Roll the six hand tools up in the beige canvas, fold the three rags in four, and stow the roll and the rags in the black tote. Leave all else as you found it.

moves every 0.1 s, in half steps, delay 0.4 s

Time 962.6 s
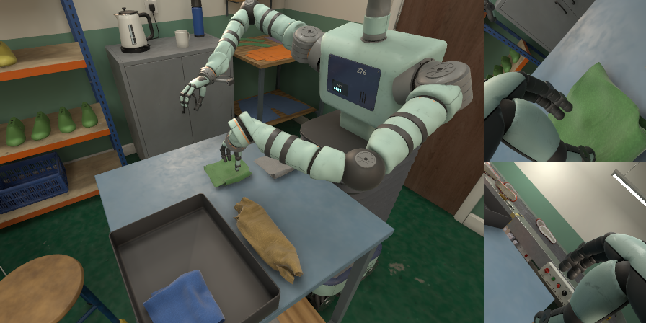C537 R451602465470585456452447430050t513508605i518570605m504571605e505542558 L487630420500600500553500415044t513489605i518433605m503432605e561589361

L503520502
L503522502
L503522502
L502518501
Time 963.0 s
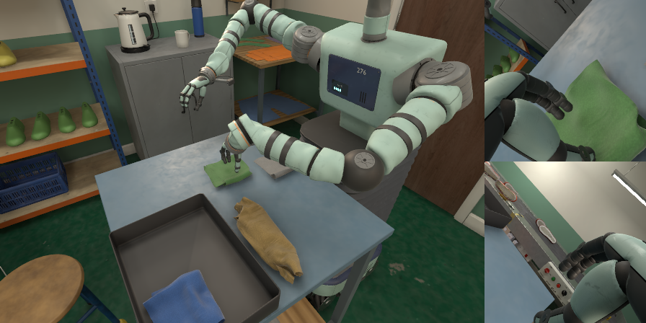C537 R451602465470585456452447430050t513508605i518570605m504571605e505542558 L487632420500600500553500415044t513489605i518433605m503432605e561590362

L503514499
L503506499
hold
hold
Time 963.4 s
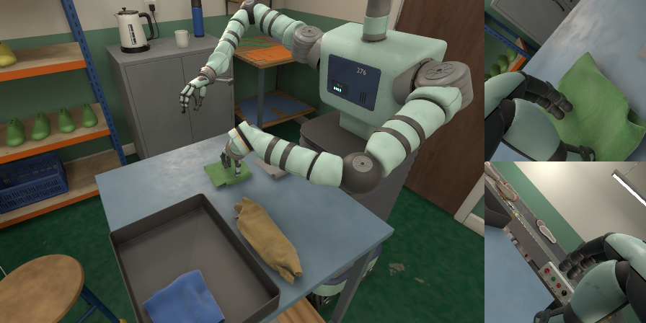C537 R451602465470585456452447430050t513508605i518570605m504571605e505542558 L487638420500600500553500415044t513489605i518433605m503432605e561593363

Lt500498500i500501500m500501500
Lt500494500i500505500m500505500
hold
Li500505500m500505500
Lt500495500i500505500m500505500
Li500505500m500505500
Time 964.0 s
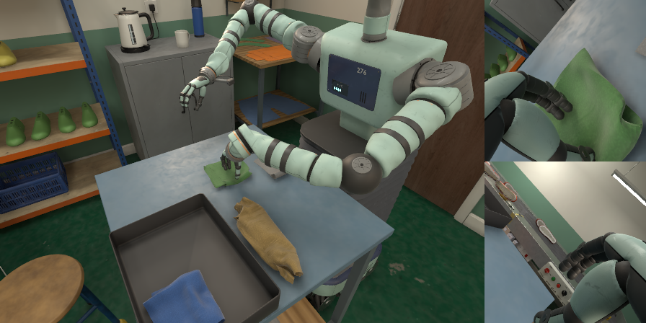C537 R451602465470585456452447430050t513508605i518570605m504571605e505542558 L487639420500600500553500415043t513489605i518433605m503433605e561594364

Lt500495500i500505500m500505500
Lt500495500i500506500m500505500
Lt500494500i500506500m500505500
Lt500494500i500506500m500505500
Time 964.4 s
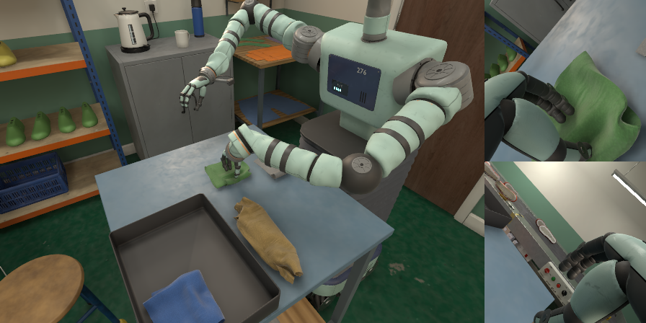C537 R451602465470585456452447430050t513508605i518570605m504571605e505542558 L487639420500600500553500415032t513484605i518439606m504439605e561594364

Lt500494500i500507500m500505500
L503500499t500493499i500507499m500505500
Lt500493499i500508499m500505500
Lt500493499i500508499m500505500
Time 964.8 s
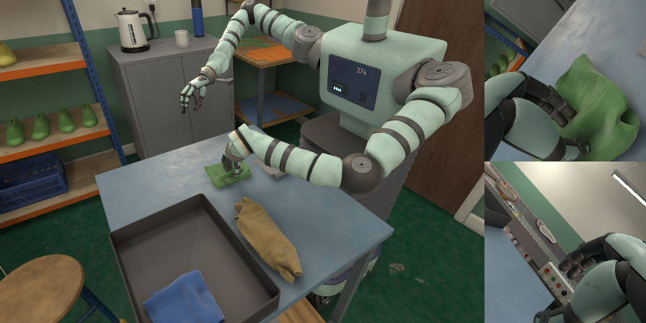C537 R451602465470585456452447430050t513508605i518570605m504571605e505542558 L487639420500600500553500415023t513480605i518444606m504444605e561594364

Lm500506500
Lt501494499i500502499m500506499
Lt501499499m500506499
Lm500506499
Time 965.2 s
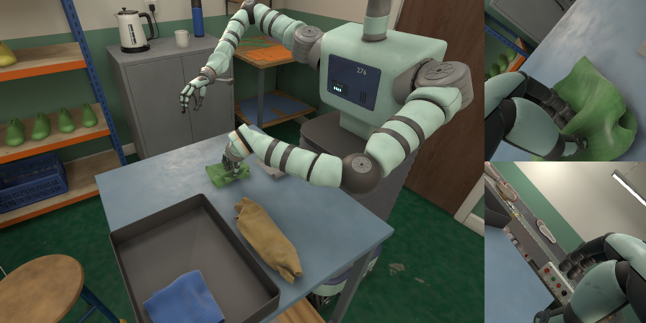C537 R451602465470585456452447430050t513508605i518570605m504571605e505542558 L487639421500600500553500415013t512475605i518450606m504450606e561594364

Lt501499500m500506500
Lm500504500
Lt501490498i500506498m500503498
Lt502479493i499513495m501506496
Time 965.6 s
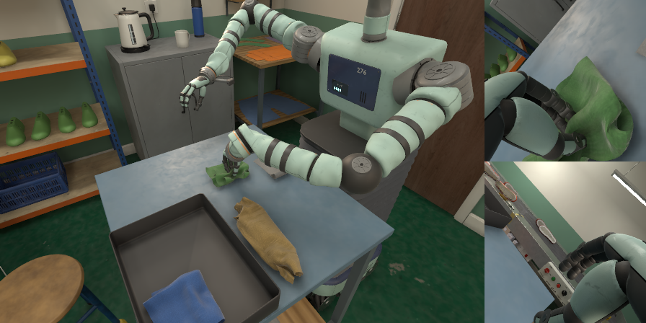C537 R451602465470585456452447430050t513508605i518570605m504571605e505542558 L487639421500600500553501415009t512475605i518451606m503454606e561594364

Lt503471487i499518492m501509494
hold
Lt503475489
hold
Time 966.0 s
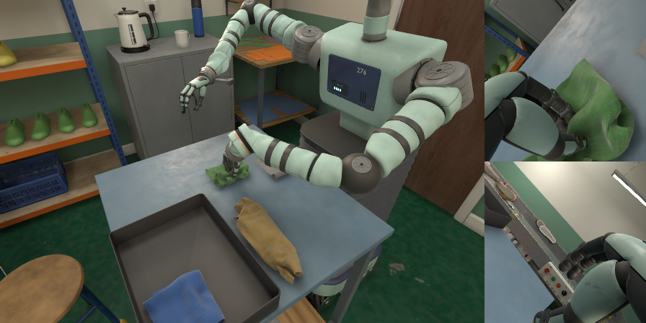C537 R451602465470585456452447430050t513508605i518570605m504571605e505542558 L487639421500600500553500415006t512474605i518453605m503457606e561594364

hold
hold
Lt502476489
hold
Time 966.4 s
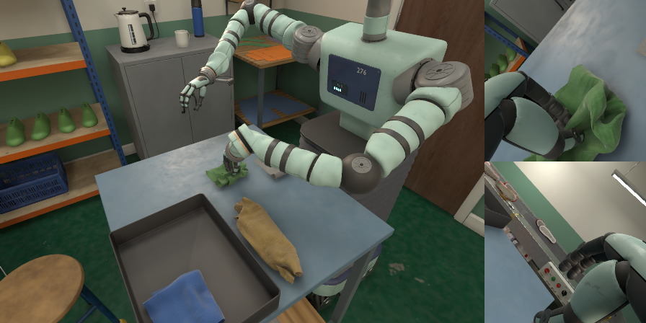C537 R451602465470585456452447430050t513508605i518570605m504571605e505542558 L487639420500600500553500415001t513470604i514455604m504458605e561594364

Li502515493
hold
Lm500509496
Li497515493
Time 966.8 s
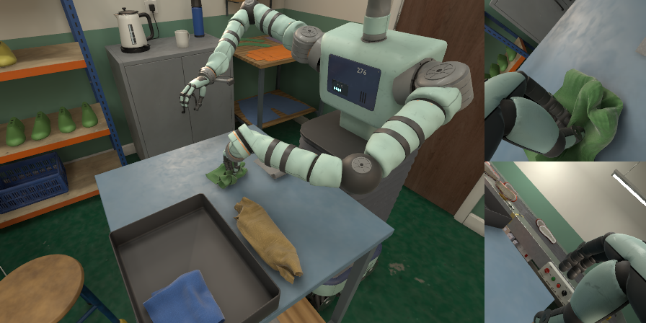C537 R451602465470585456452447430050t513508605i518570605m504571605e505542558 L487639420500600500553500415000t515469603i514455604m504458604e561594364

Lt498476489
hold
hold
Li498516492
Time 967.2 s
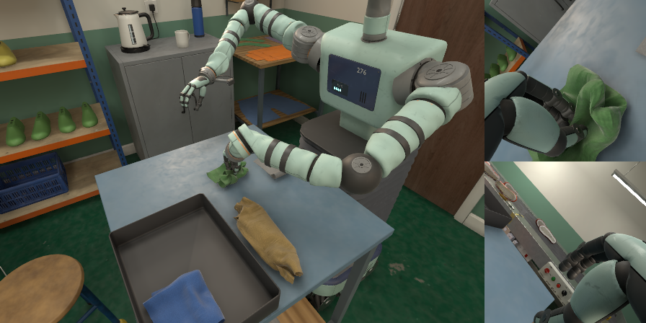C537 R451602465470585456452447430050t513508605i518570605m504571605e505542558 L487639420500600500553500415000t519469604i521456604m507459605e561594364

hold
hold
L503498499
L503496499
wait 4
L504488498
L502478497
L501474498502498501500
L503472499
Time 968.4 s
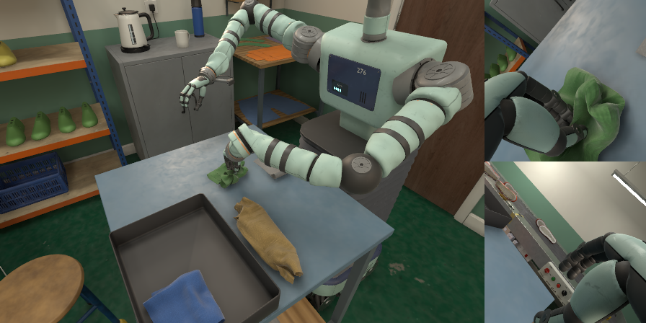C537 R451602465470585456452447430050t513508605i518570605m504571605e505542558 L487639420500600500553500415000t518469604i518456605m506460605e561594364

L503470499503500502500
L501470498
L502474497502498501500
L504478498502498501500
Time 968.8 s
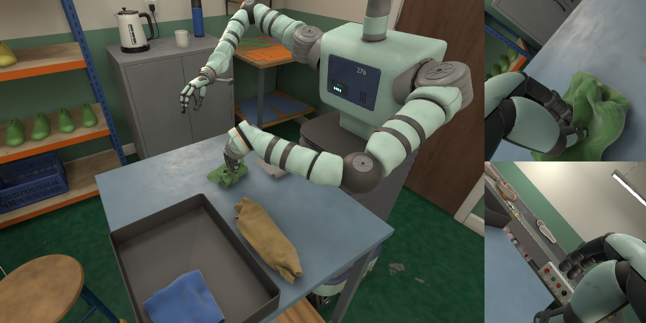C537 R451602465470585456452447430050t513508605i518570605m504571605e505542558 L487636420500600501554501416000t518469604i518456605m506460605e561593363

L503486499
hold
hold
hold
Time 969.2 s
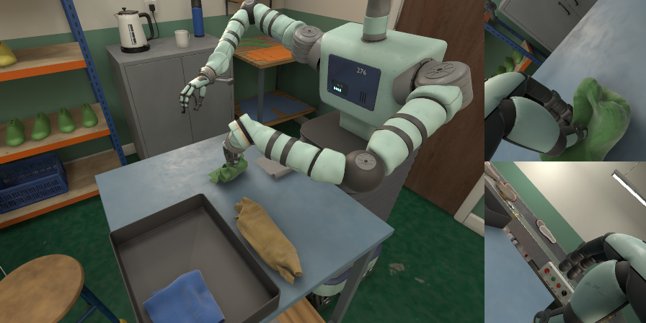C537 R451602465470585456452447430050t513508605i518570605m504571605e505542558 L487630420499600502554503416000t518469604i518456605m506460605e561590361

L503496499503500502500
L503496499505502503500
L503498499507504504500
L503498499507504504500
L503496499507504504500
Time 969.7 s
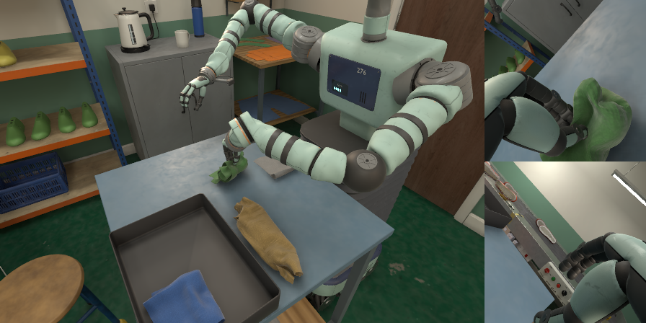C537 R451602465470585456452447430050t513508605i518570605m504571605e505542558 L487629420498600503554503416000t518469604i518456605m506460605e561590361

L503496499508504503500
L503496499508504503500
L502496501507504504500
L502496501507502504500
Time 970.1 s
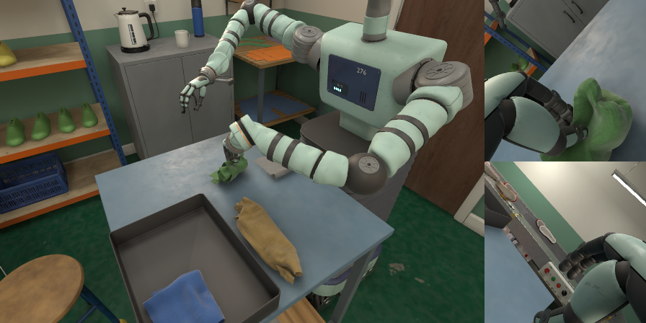C537 R451602465470585456452447430050t513508605i518570605m504571605e505542558 L487629420496600508552509415000t519469604i518456605m506460605e562592361

L503496499507502504500
L503496499508504505500
L503496499508504505500
L503498499508504503500
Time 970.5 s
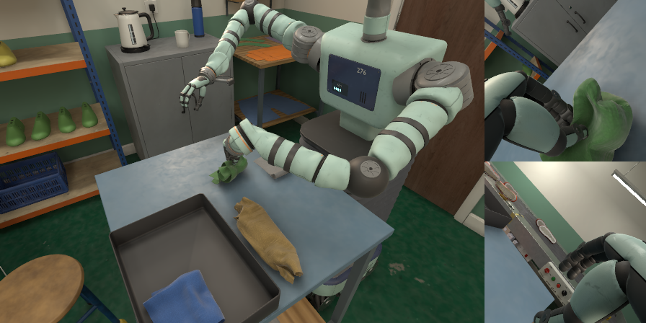C537 R451602465470585456452447430050t513508605i518570605m504571605e505542558 L486628420493599514549515414000t519469604i518456605m506460605e564594361

L503498499508504503500
L503496499507504504500
L503496499507504504500
L503496499507504504500
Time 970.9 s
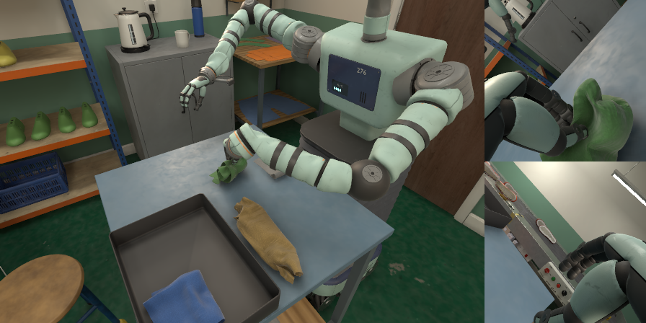C537 R451602465470585456452447430050t513508605i518570605m504571605e505542558 L486628420491598519547521414000t519469604i518456605m506460605e565596361

L503496499507502504500
L502496501508502503500
L502498501508504503500
L503498499507504504500
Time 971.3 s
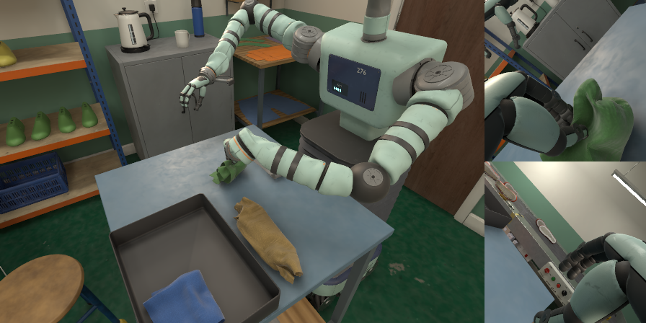C537 R451602465470585456452447430050t513508605i518570605m504571605e505542558 L486628421489596525543527414000t519469604i518456605m506460605e566599361

L503496499508504505500
L503496499508504505500
L502496501507504504500
L501496498507504504500
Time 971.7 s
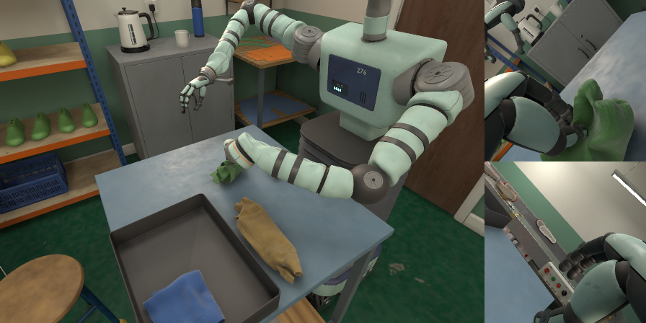C537 R451602465470585456452447430050t513508605i518570605m504571605e505542558 L486628421488594531541533415000t519469604i518456605m506460605e567601362

L503496499508504503500
L503498499508504503500
L502496501507502504500
L502496501507502504500
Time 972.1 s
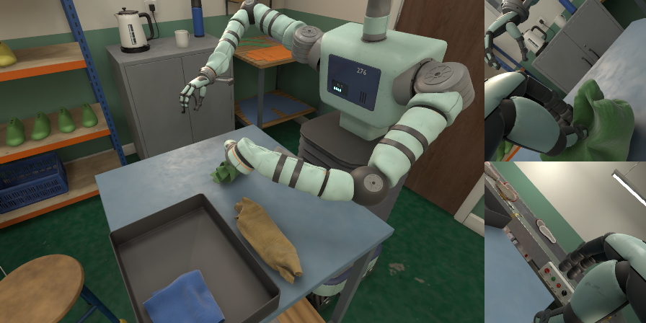C537 R451602465470585456452447430050t513508605i518570605m504571605e505542558 L486628421485592537536540416000t519469604i518456605m506460605e568603364

L503498499507504504500
L503498499507504504500
L503496499505502503500
L503496499503502502500
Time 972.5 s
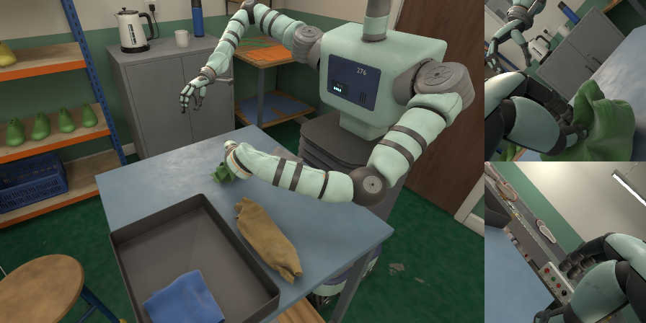C537 R451602465470585456452447430050t513508605i518570605m504571605e505542558 L486628421484589542533545417000t519469604i518456605m506460605e568605365

hold
L503496499500500500500
hold
L502496501
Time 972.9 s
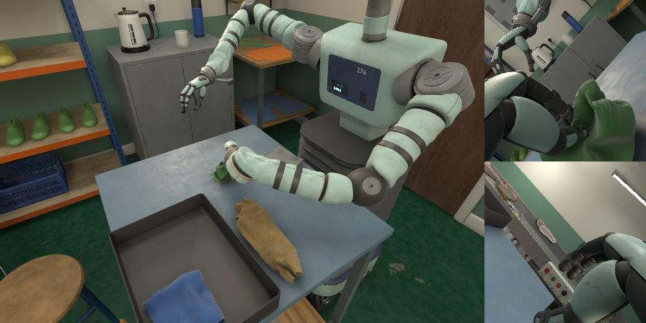C537 R451602465470585456452447430050t513508605i518570605m504571605e505542558 L486628422483587546530549418000t519469604i518456605m506460605e568606366

L502490501
L501482503502500501500
L500478504
L499478506502500501500
L497482508504502500500
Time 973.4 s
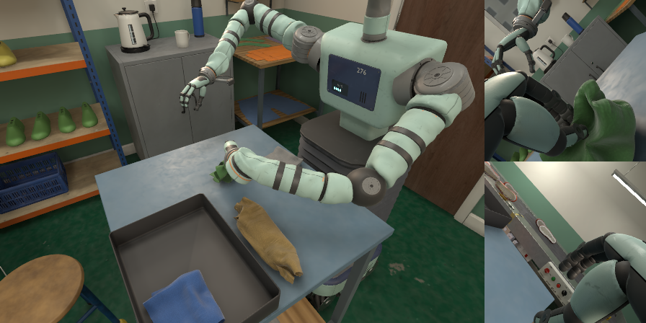C537 R451602465470585456452447430050t513508605i518570605m504571605e505542558 L485628422483587547530550419000t519469604i518455605m506460605e568606366

L495488511504504500500
L493492512502504501500
L494492513502504501500
hold
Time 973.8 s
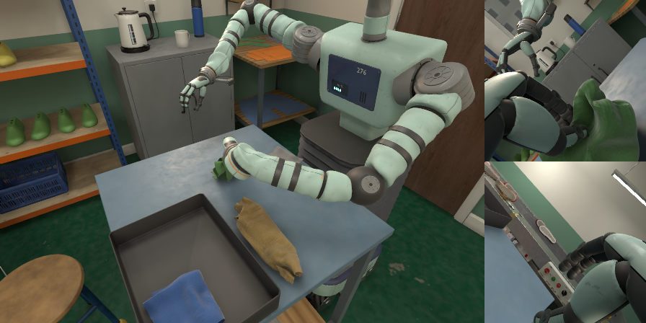C537 R451602465470585456452447430050t513508605i518570605m504571605e505542558 L485624423483586548529551419000t519469604i518456605m506460605e567605366

L502496501
hold
hold
hold
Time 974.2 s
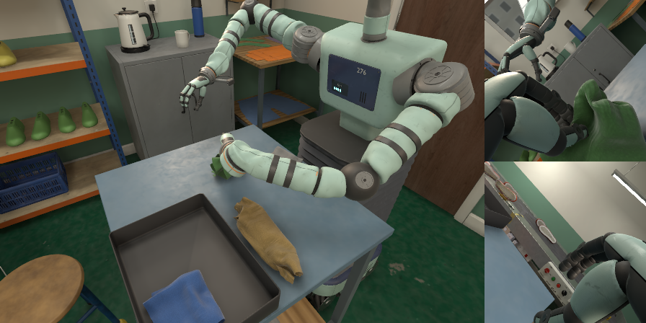C537 R451602465470585456452447430050t513508605i518570605m504571605e505542558 L483622425484585550527553419000t519469604i518455605m506460605e564604369

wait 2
L503498499
L505504496
L506510494497498501500
L507514493496498500500
L510516492494498499500
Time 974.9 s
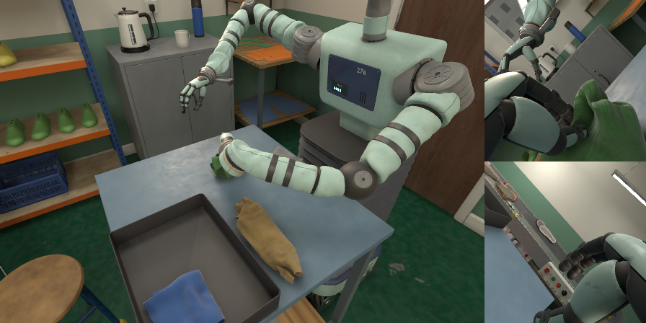C537 R451602465470585456452447430050t513508605i518570605m504571605e505542558 L483622426484585550527553419000t519469604i518455605m506460605e564604369

L510514492494498499500
L507510493494498499500
L506506494492498497500
L508506495492498497500
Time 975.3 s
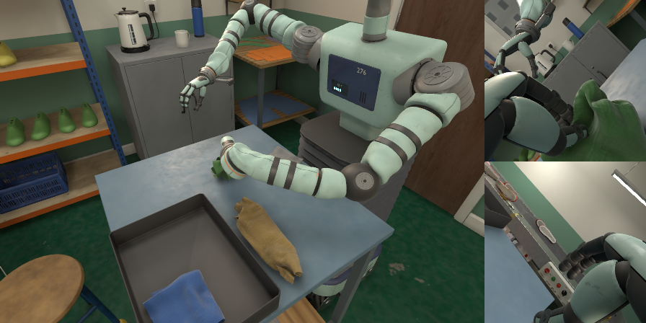C537 R451602465470585456452447430050t513508605i518570605m504571605e505542558 L483626424484586548528551418000t519469604i518455605m506460605e565604369

L507506493492498497500
L507504493492500497500
L506504494493500496500
L506506494493498496500
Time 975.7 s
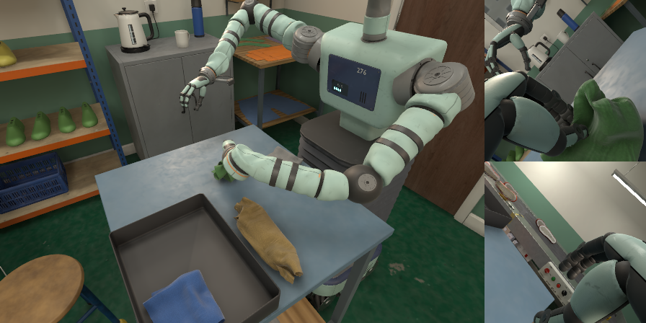C537 R451602465470585456452447430050t513508605i518570605m504571605e505542558 L485629423485589543530546416000t519469604i518456605m506460605e566605367

L508506495492498497500
L508506495492498497500
L506506494494498499500
L506504494494498499500
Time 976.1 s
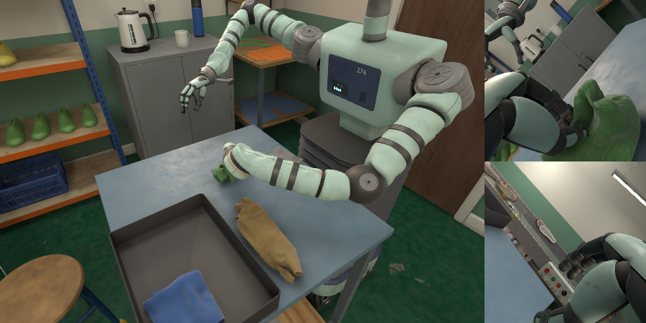C537 R451602465470585456452447430050t513508605i518570605m504571605e505542558 L485631421487592538532540414000t519469604i518456605m506460605e566604366

L506502494492500497500
L505502496492500497500
L504502498492500497500
L504500498494500499500
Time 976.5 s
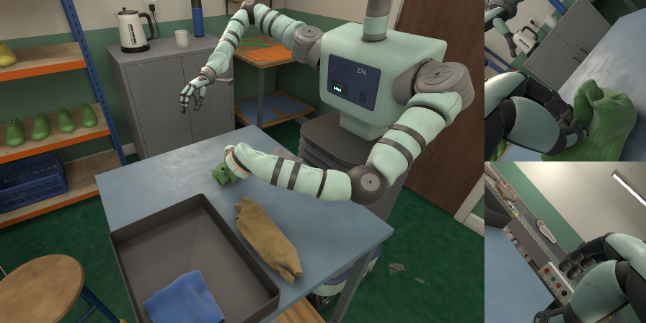C537 R451602465470585456452447430050t513508605i518570605m504571605e505542558 L486633420488594533534535413000t519469604i518456605m506460605e567603365

L504500498494500499500
L506500499492500497500
L506502499493498496500
L505502496493498496500
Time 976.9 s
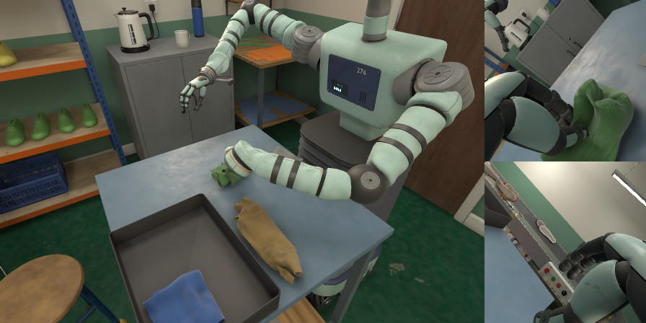C537 R451602465470585456452447430050t513508605i518570605m504571605e505542558 L487634419490596527534529411000t519469604i518456605m506460605e566602364

L505500496494500499500
L504500498494500499500
L504502498492500497500
L504502498492500497500
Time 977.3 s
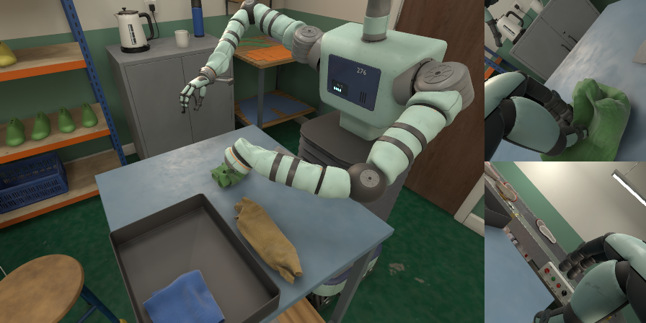C537 R451602465470585456452447430050t513508605i518570605m504571605e505542558 L487635418492597522536524410000t519469604i518456605m506460605e566601364

L504500498494500499500
L504500498494500499500
L505502496492500497500
L505502496492500497500
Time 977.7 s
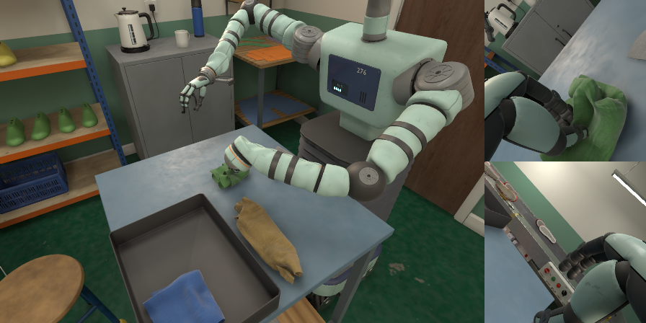C537 R451602465470585456452447430050t513508605i518570605m504571605e505542558 L488636418494598517536518409000t519469604i518456605m506460605e565599363

L504500498495498497500
L506500499495498497500
L506502499492500497500
L504502498492500497500
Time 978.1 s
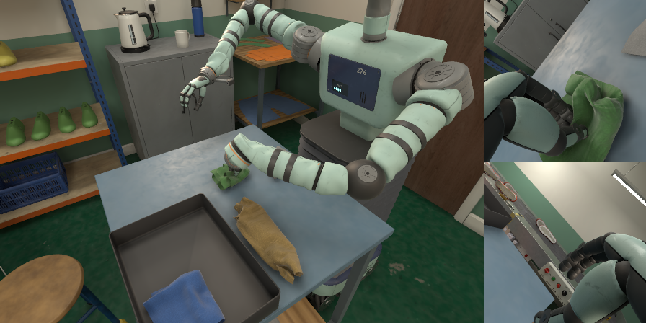C537 R451602465470585456452447430050t513508605i518570605m504571605e505542558 L488637417496599511537512408000t519469604i518456605m506460605e564598363

L504500498494500499500
L504500498494500499500
hold
hold
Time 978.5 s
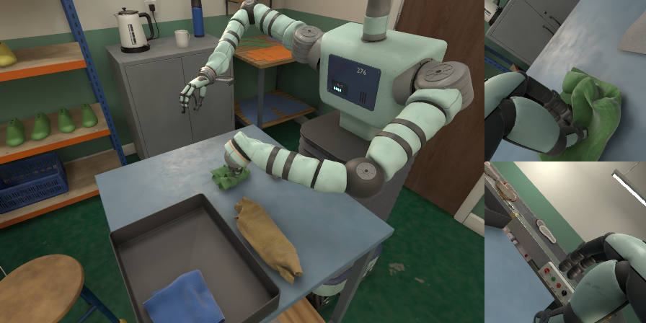C537 R451602465470585456452447430050t513508605i518570605m504571605e505542558 L489638416498600506537507408000t519469604i518456605m506460605e563597363

L503498499500498500500
L503498499498494499500
L503498499498492499500
L503498499498494499500
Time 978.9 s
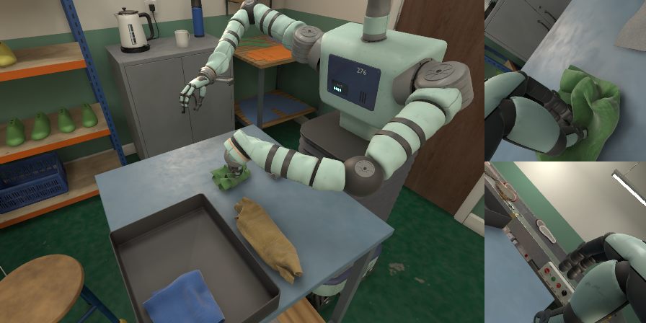C537 R451602465470585456452447430050t513508605i518570605m504571605e505542558 L489639416499600503538503407000t519469604i518456605m506460605e562595363

L503498499498494499500
L503498499497492501500
L503498499497492501500
L503498502498494499500
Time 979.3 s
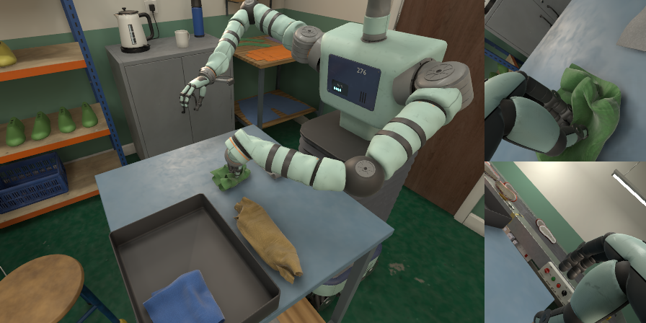C537 R451602465470585456452447430050t513508605i518570605m504571605e505542558 L489639416500600502542502409000t519469604i518456605m506460605e563595363

hold
hold
hold
Li499494500m499493500
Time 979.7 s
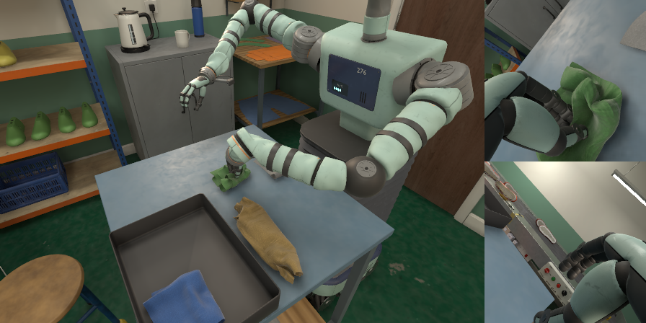C537 R451602465470585456452447430050t513508605i518570605m504571605e505542558 L489639416500600500546500411000t518469604i518456605m506460605e563595362

hold
Li499486503m499493501
Li499486502m498489503
Li500486501m498489502
Li500486500m499490502
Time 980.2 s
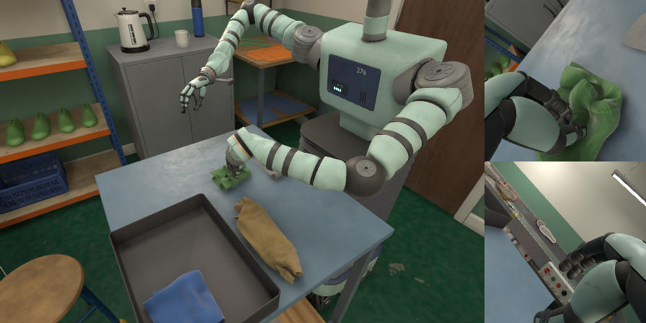C537 R451602465470585456452447430050t513508605i518570605m504571605e505542558 L489639416500600500547500412000t519465602i518450605m506455605e563595362

Li500486499m499489501
Li500487498m500489501
Li501489498m500489501
Li501492498m500489500
